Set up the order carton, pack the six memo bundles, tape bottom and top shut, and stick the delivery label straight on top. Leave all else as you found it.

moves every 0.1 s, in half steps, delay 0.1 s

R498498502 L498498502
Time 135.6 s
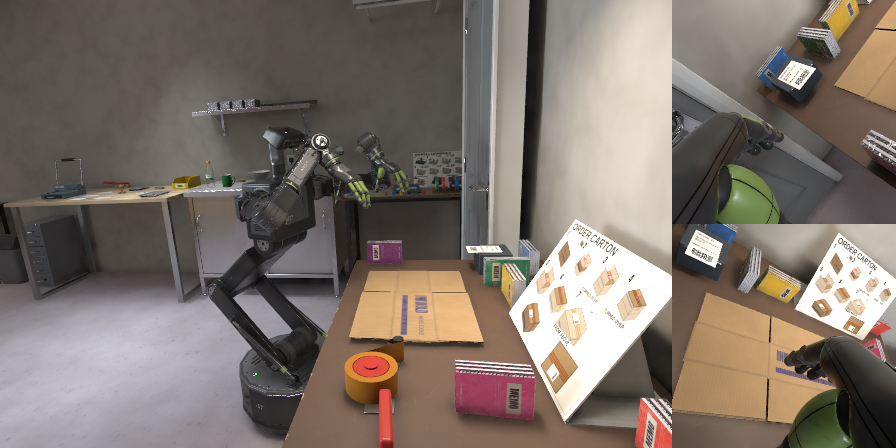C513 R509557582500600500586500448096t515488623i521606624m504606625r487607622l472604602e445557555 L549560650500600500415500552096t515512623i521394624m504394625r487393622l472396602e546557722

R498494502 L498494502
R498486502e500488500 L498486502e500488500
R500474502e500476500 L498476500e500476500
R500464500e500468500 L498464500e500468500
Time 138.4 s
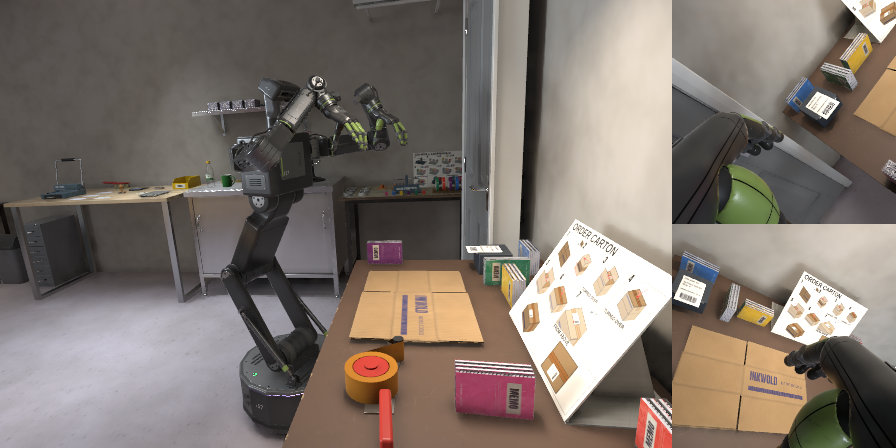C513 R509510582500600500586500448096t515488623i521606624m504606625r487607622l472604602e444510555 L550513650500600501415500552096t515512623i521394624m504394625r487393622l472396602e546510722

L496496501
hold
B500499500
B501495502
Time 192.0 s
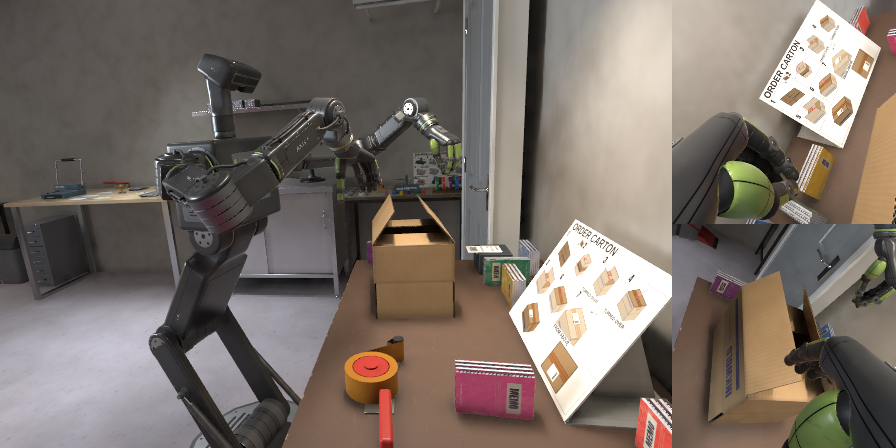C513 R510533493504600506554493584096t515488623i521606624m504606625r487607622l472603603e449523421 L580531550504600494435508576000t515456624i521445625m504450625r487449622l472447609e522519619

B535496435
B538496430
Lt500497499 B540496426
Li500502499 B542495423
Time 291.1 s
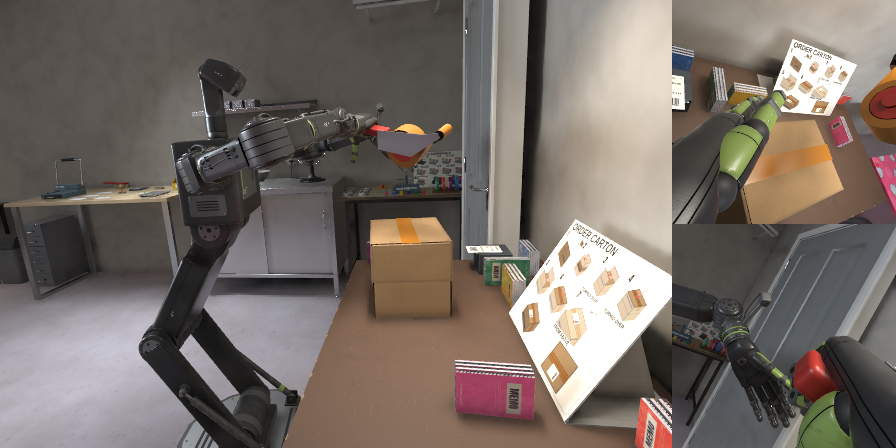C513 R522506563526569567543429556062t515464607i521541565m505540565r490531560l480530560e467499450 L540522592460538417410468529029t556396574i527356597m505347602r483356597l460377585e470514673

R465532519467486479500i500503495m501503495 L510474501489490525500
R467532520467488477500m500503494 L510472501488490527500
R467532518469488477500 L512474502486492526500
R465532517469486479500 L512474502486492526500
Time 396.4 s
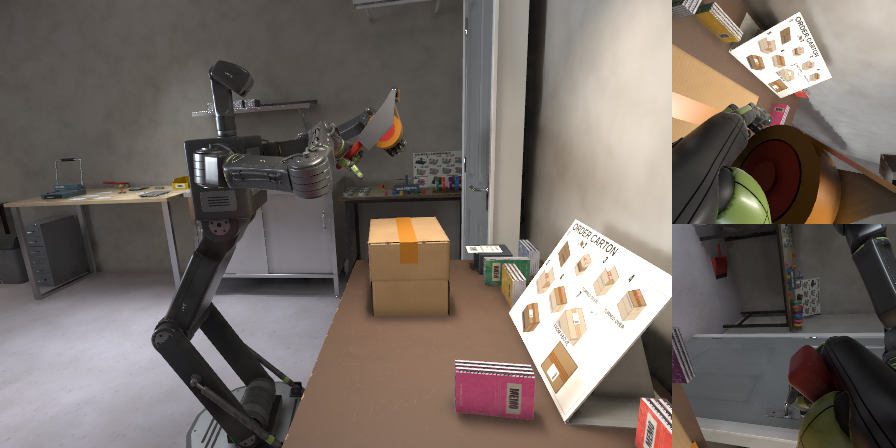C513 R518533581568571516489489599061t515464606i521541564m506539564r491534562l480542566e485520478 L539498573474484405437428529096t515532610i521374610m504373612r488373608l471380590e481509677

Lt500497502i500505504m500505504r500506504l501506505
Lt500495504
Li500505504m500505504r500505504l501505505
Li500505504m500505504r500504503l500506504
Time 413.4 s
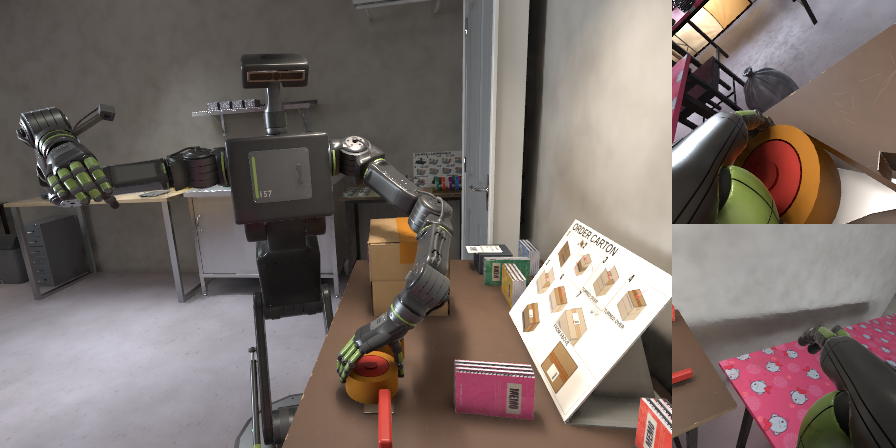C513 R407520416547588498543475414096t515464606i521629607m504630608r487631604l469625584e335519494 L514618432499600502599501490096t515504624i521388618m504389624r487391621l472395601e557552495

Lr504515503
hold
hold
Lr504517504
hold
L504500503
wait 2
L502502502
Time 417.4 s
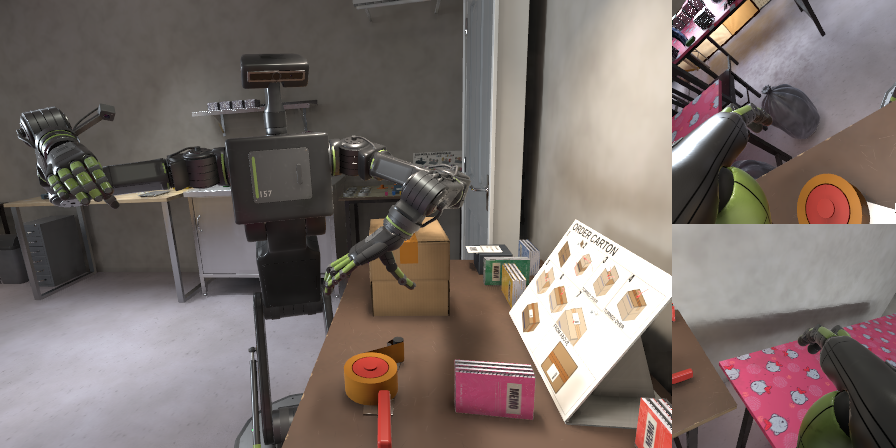C513 R407520416547588498543475414096t515464606i521629607m504630608r487631604l469625584e336519493 L514572436500600500600500491096t515533609i521374611m504373611r487372608l470378587e569535498

L500400516
L500400516500498500500
L500398518e501452492
L501398518e501448494
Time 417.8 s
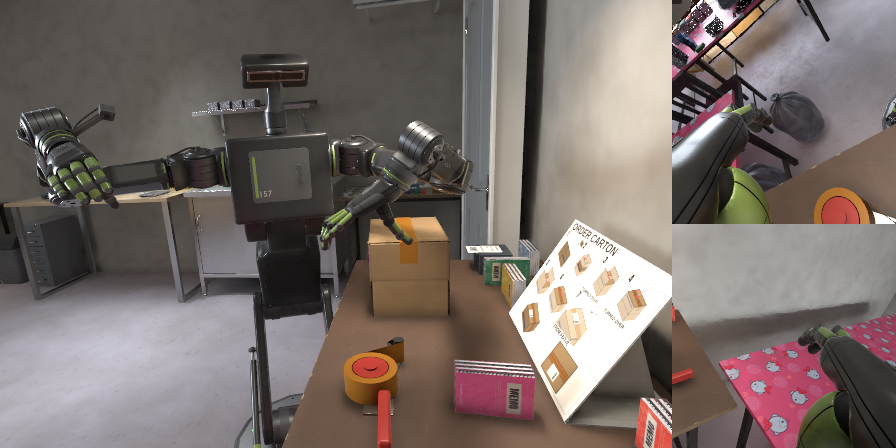C513 R407520416547588498543475414096t515464606i521629607m504630608r487631604l469625584e336519493 L514550440500600500600500492096t515533609i521374611m504373611r487372608l470378587e571527497

L502422514
L501464508
hold
hold
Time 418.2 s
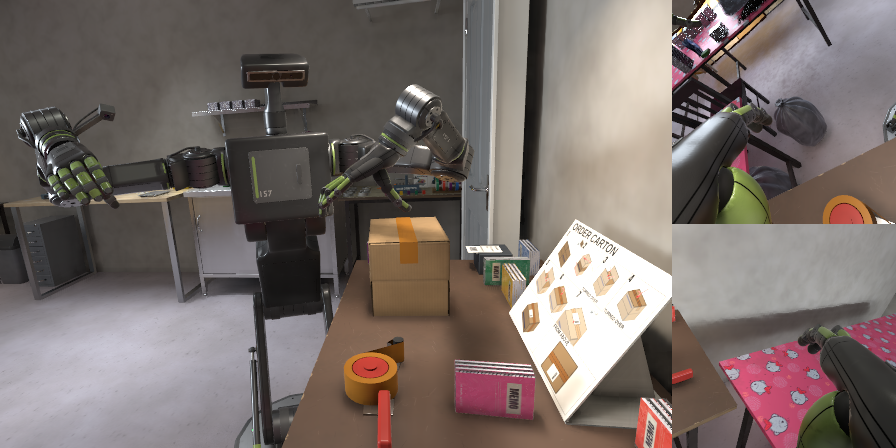C513 R407520416547588498543474414096t515464606i521629607m504630608r487631604l469625584e336519493 L514537442500600500600500492096t515533609i521374611m504373611r487372608l470378587e571519496

hold
hold
B500500502
B498499507
B496498515
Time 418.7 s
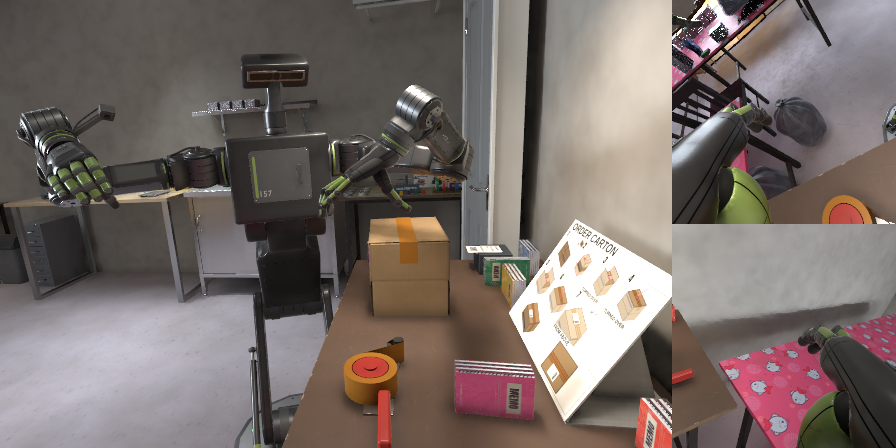C513 R407520415547588498544475414096t515464606i521629607m504630608r487631604l469625584e336519493 L514538442500600500600500492096t515533609i521374611m504373611r487372608l470378587e571519496

B494497524
B493496532
B491494539
B489493546
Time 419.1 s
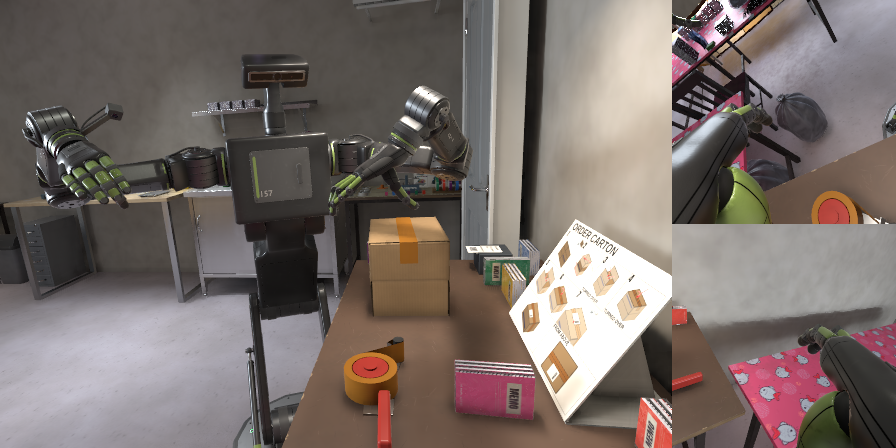C513 R415520414547588501549475417096t515464606i521629607m504630608r487631604l469625584e338519487 L519538448500600500600500499096t515533609i521374611m504373611r487372608l470378587e573519506

B487493553
B486492559
B485491564
B484490570
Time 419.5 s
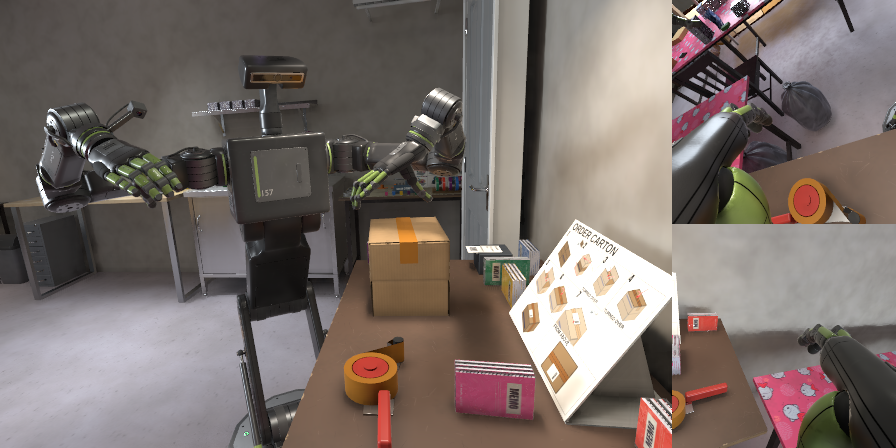C513 R430520414547588508560475424096t515464606i521629607m504630608r487631604l469625584e345519474 L529538461500600500599500513096t515533609i521374611m504373611r487372608l470378587e574519530

B484490573
B483489576
B482489579
B481488582
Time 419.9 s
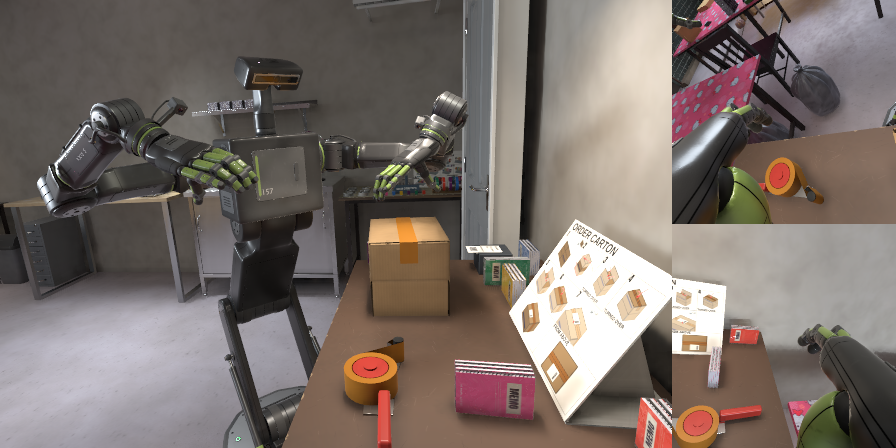C513 R458520418543588519577475441096t515464606i521629607m504630608r487631604l469625584e360519457 L542538488500600500593500536096t515533609i521374611m504373611r487372608l470378587e570519562

B481488582
B481488582
B482489581
L500498502 B482489579
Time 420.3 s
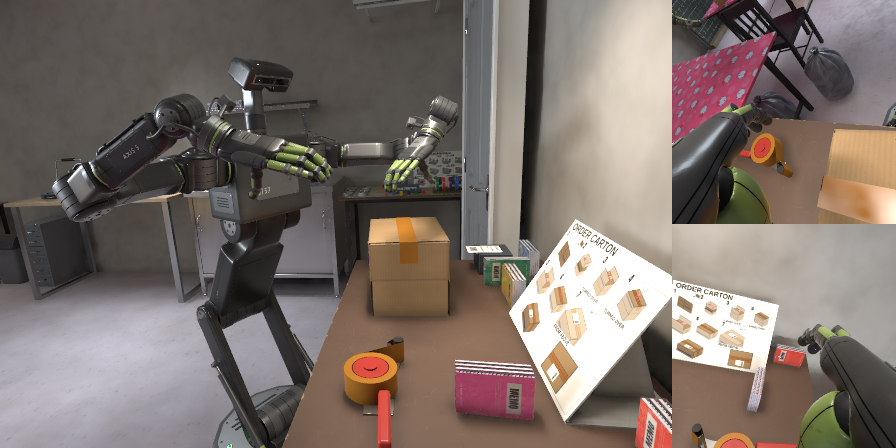C513 R484520430537588529589475462096t515464606i521629607m504630608r487631604l469625584e379519443 L548538519500600500581500558096t515533609i521374611m504373611r487372608l470378587e557519597

B482489577
B483489573
B484490570
B485491565
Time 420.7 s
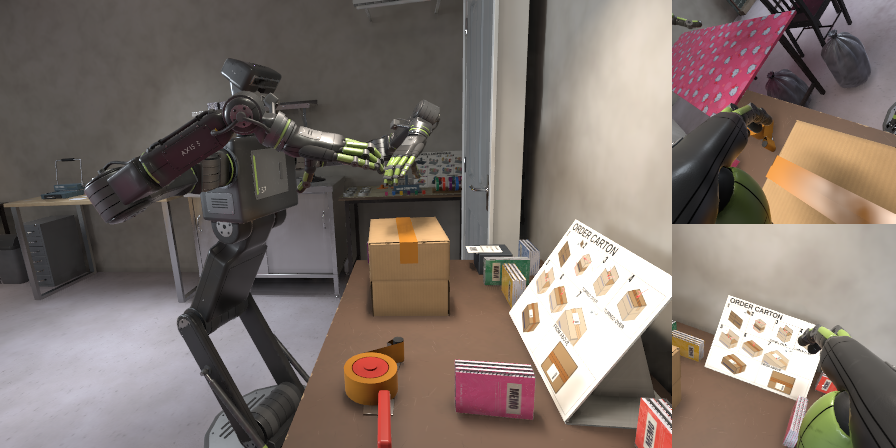C513 R503520444530588536595475482096t515464606i521629607m504630608r487631604l469625584e401519434 L548538544499600500567500574096t515533609i521374611m504373611r487372608l470378587e537519626

B486492559
B488493553
B489494547
B491495540
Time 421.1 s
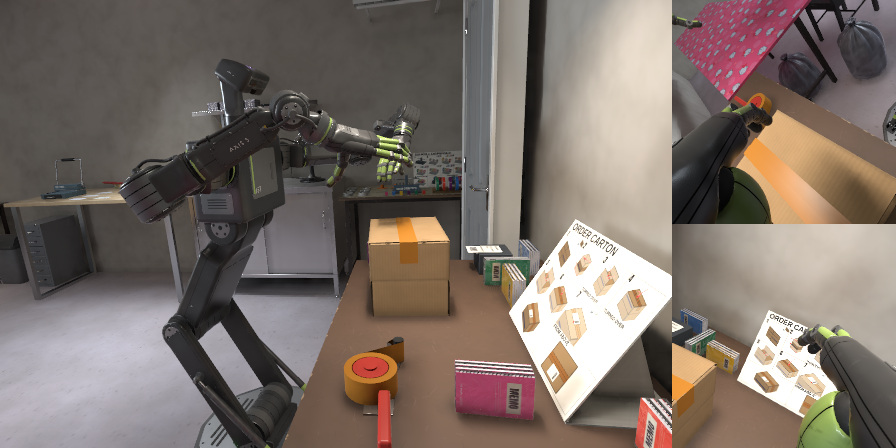C513 R518520460523588541597475500096t515464606i521629607m504630608r487631604l469625584e418519431 L542538567500600500552500586096t515533609i521374611m504373611r487372608l470378587e517519644

B492495533
B494496525
B496498516
B498499508
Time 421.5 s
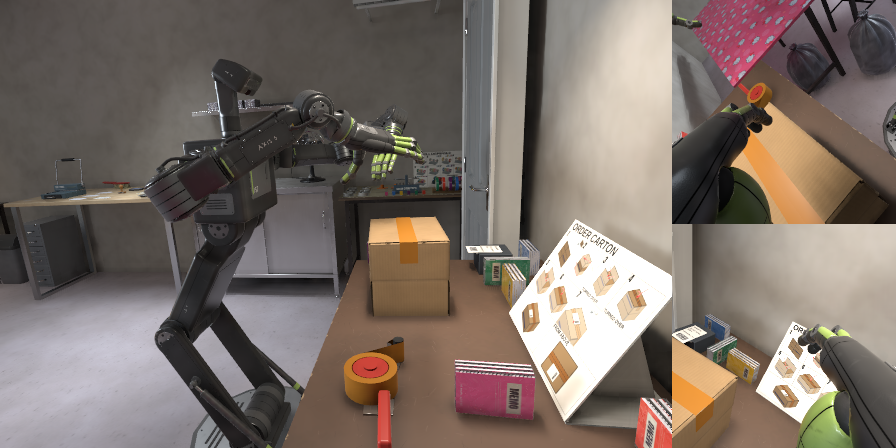C513 R525520472518588544596475512096t515464606i521629607m504630608r487631604l469625584e428519431 L537538581500600500541500591096t515533609i521374611m504373611r487372608l470378587e504519653

hold
hold
hold
hold
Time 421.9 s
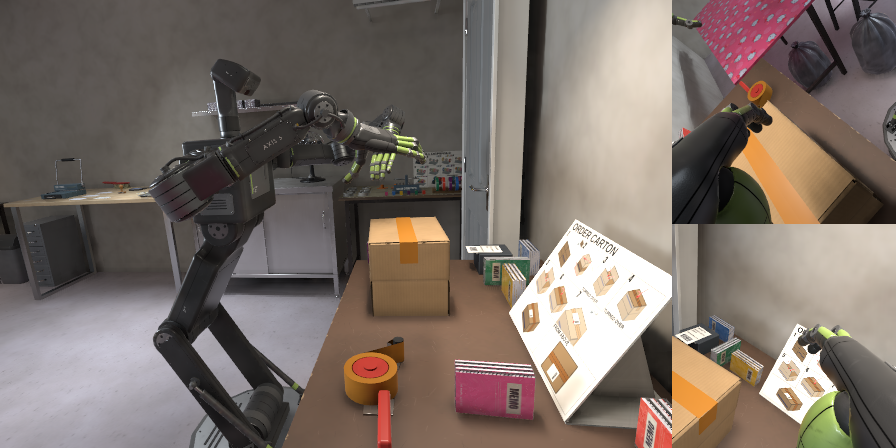C513 R526520473517588544596475513096t515464606i521629607m504630608r487631604l469625584e430519431 L536538583500600500539500592096t515533609i521374611m504373611r487372608l470378587e502519654

hold
Lt507495503i501498499
Lt535474509i502493496m500497501r500499500
Lt560442502i504489492m500485498r499494498l498500500
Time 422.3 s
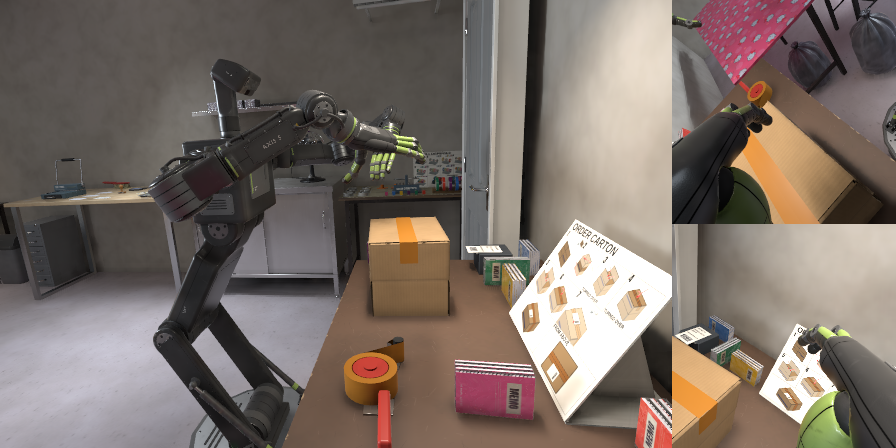C513 R526520473517588544596475513096t515464606i521629607m504630608r487631604l469625584e430519431 L536538583500600500539500592096t516533610i521374610m504373611r487372608l470378587e502519654

Lt560413483i505487490m500479495r497490496l494499499
Lt527399462i504491492m500482493r496486491l492499499
Lt486413460i502494495r496491494l492499498
Lt471447475i501496496m500497498l495500499
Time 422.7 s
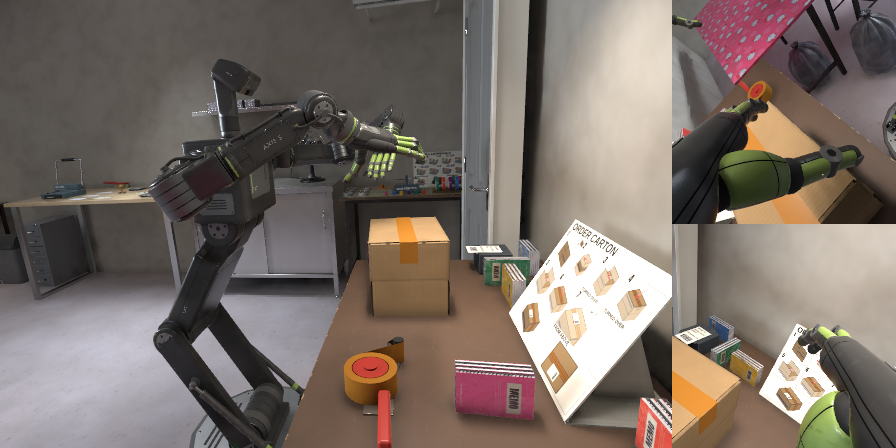C513 R526520473517588544596475513096t515464606i521629607m504630608r487631604l469625584e430519431 L536538583500600500539500592078t587450599i526360600m504352606r485362603l465377587e502519654

Lt476478492m500497498r499497498
Lt489494499i500499499m500497498r500498498l499500499
Rt507504503i500501499m500501500 Lt494498500m500498498l499498497
Rt536526511i502505497m500503501r500501500
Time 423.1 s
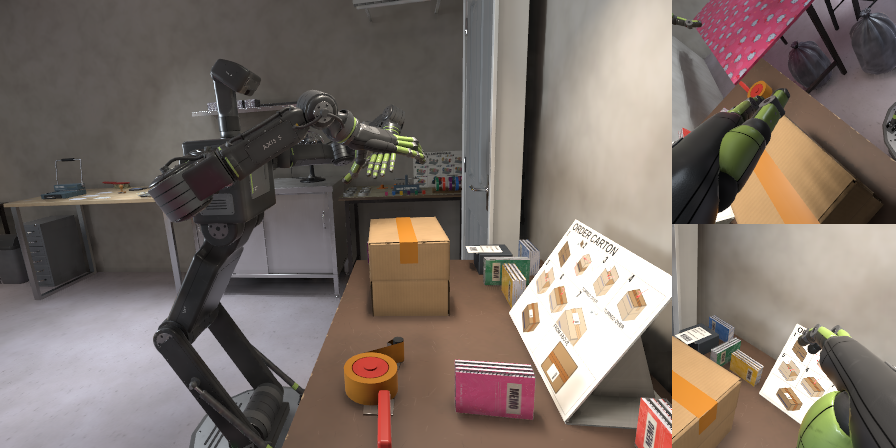C513 R526520473517588544596475513096t515464606i521629607m504630608r487631604l469625584e430519431 L536538583500600500539500592030t559397574i527356597m504347603r482355598l461379588e502519654

Rt561559504i503509494m500513499r498504499l498500500
Rt561590485i505511492m500519496r496510496l495499501
Rt526604464i504507495m500516495r496511495l493498501
Rt485589461m500507497r497507497l493498501
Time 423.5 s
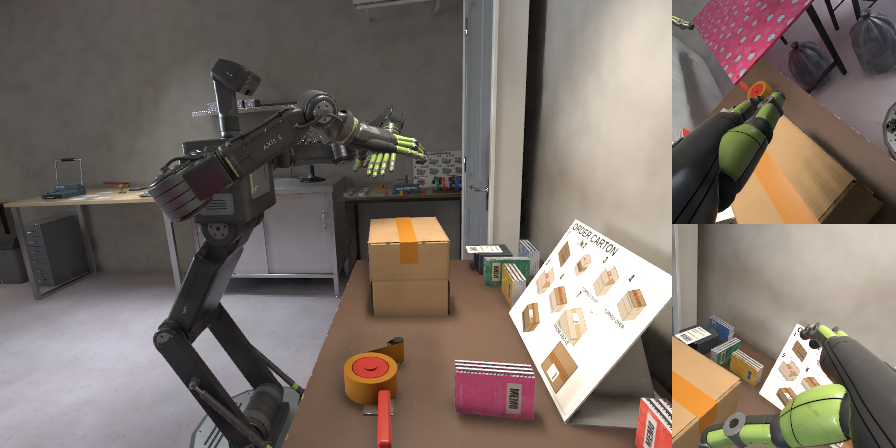C513 R526520473517588544596475513096t574515613i524638601m504643607r486636603l467624584e430519431 L536538583500600500539500592030t555396574i527356597m504347602r482355597l460379588e502519654

Rt470554476i501503498m500501500
Rt476522492i500502498m500501499r499502498l498500500
Rt489506499
R497502506504502501500t495502500m500502499 L497500504497492506500
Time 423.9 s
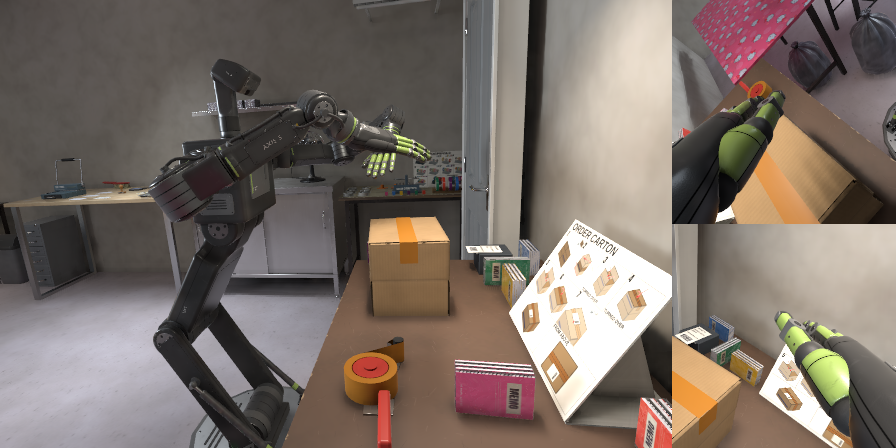C513 R526520473517588544596475513030t561602574i527643597m504651604r483643599l460623585e430519431 L536538583500600500539500592030t555396574i527356597m504347602r482355597l460379588e502519654

R496508512510506503500 L497502506492482515500
R494512517513508506500m500501499 L497504508489474521500
R493512519515508506500 L497504508487472522500
R494512517515508506500 L497506508487472522500
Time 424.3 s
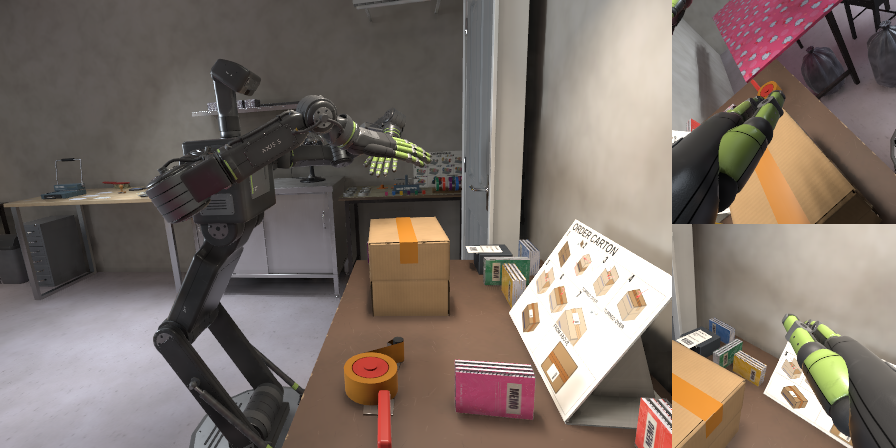C513 R526522475517586549597476508029t556604574i527643597m504653603r482645597l460623585e428519430 L535538583490599495528508596030t555396574i527356597m504347602r482355597l460379588e501521657

R494512515515508506500 L497504508487472522500
R496514516516508504500 L497504506489472521500
R496514518516510504500 L495506505489472521500
R494514517515510506500 L495506507487472522500
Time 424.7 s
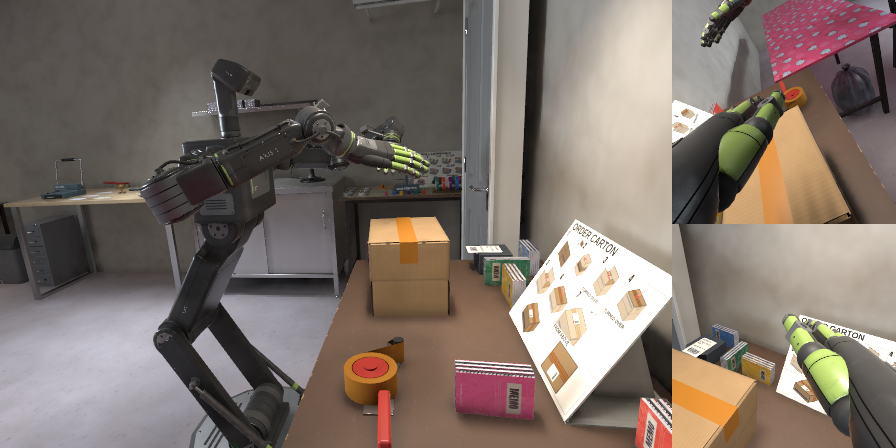C513 R525525479516580558598480500029t556604574i527643597m504653602r482645597l460623585e425520430 L535539584476595482504520598030t555396574i527356597m504347602r482355597l460379588e497525662

R494514517515508506500 L495506507487472522500
R494512517515508506500 L495506507489472523500
R494514517515508506500 L495506507489472523500e474508529
R494514515516508504500 L495506507487472522500
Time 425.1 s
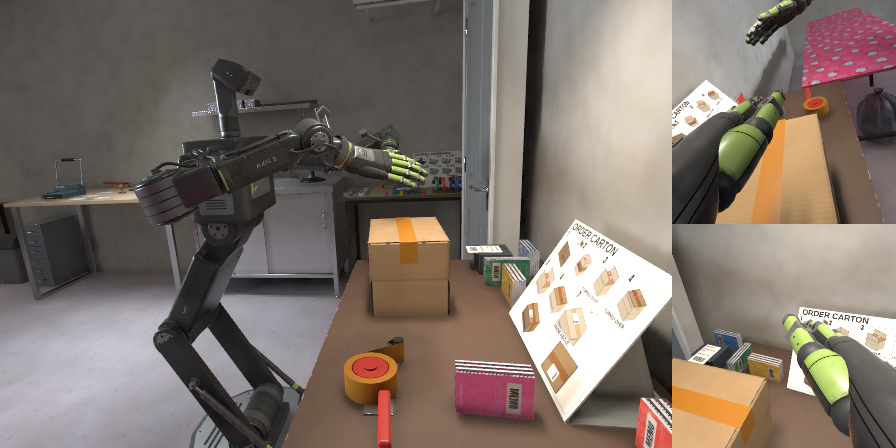C513 R524528482517574565598485492029t556604574i527643597m504653602r482645597l460623585e423520430 L534541584467589469482527595030t555396574i527356597m504347602r482355597l460379588e492529668

R494514515516508504500 L495506507487472520500
R494512515515508506500 L495506507487472520500
R494512517515508506500 L493506505489472523500
R494514517515508506500 L493506505489472523500
